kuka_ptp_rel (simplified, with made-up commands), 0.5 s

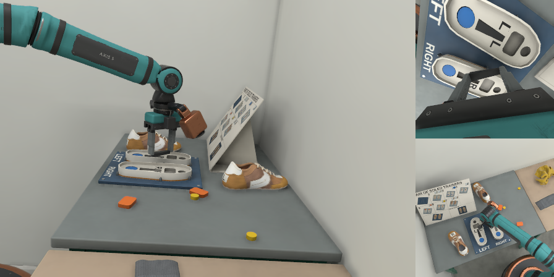R joints -15 -2 108 0 73 76, 610 149 77, 0 1 -100, 87 49 0, 65. Camera 461 -898 394, 27 93 -24, 96 -25 10

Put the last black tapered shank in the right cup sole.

PTP_REL {A1 3.26, A2 -2.94, A3 4.04, A4 0.25, A5 -1.33, A6 24.48}
GRIP(55.0)
